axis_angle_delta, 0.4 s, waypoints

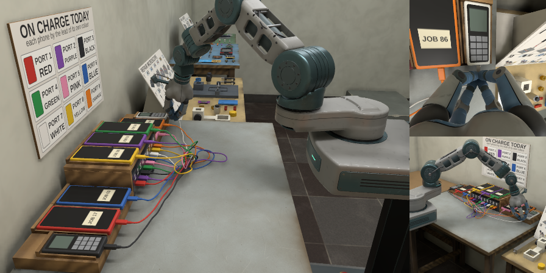R 620 -339 51, 24 -25 -94, -68 -73 2, 0, tips 0 -9 160, 13 0 157, 0 8 161, -11 0 161. Base. Camera 359 862 530, 11 -90 -42, -99 -12 0

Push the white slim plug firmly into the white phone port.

position: -0.1 -0.1 -0.1; thumb: 0.0 1.9 -1.2; index: -1.9 0.0 -1.2; middle: 0.0 -2.9 -1.8; ring: 3.1 0.0 -2.0
base: 0.0 0.0 0.0
